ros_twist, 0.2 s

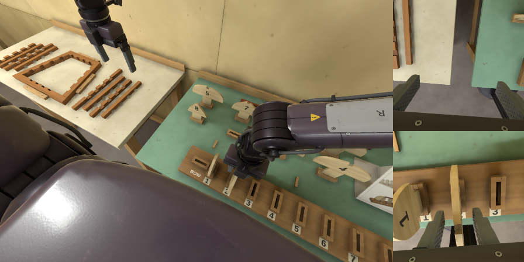R 325 -9 136, 0 0 -100, -1 -100 0, 40. L 407 485 331, 0 0 -100, 0 -100 0, 110. Base. Head 28 57. Camera 117 36 646, 47 25 -85, 47 -88 0

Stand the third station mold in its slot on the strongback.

right_twist: {linear: {x: 0.054, y: -0.055, z: 0.196}, angular: {x: 0.04, y: 0.02, z: -0.11}}
right_gripper: {position: 0.040}
left_twist: {linear: {x: 0.000, y: 0.000, z: 0.000}, angular: {x: 0.00, y: 0.00, z: 0.00}}
left_gripper: {position: 0.110}
cmd_vel: {linear: {x: 0.000, y: 0.000}, angular: {z: 0.00}}
head: {pan: 0.00, tilt: 0.00}
